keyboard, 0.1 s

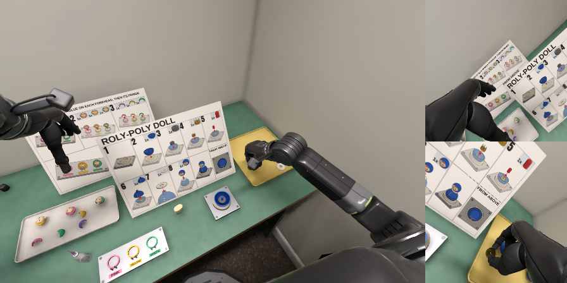R 146 588 420, 0 100 1, -45 0 89, 4, tips 15 33 124, 16 59 125, 6 44 66, -10 41 60, -22 41 54. L -327 332 285, 0 100 0, 32 0 -95, 96, tips 15 12 123, 21 -106 124, 4 -106 125, -13 -107 122, -28 -104 102. Base. Camera 674, 0 74 68, 100 0 0

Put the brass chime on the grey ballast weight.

R> a13 r1 s19 x4
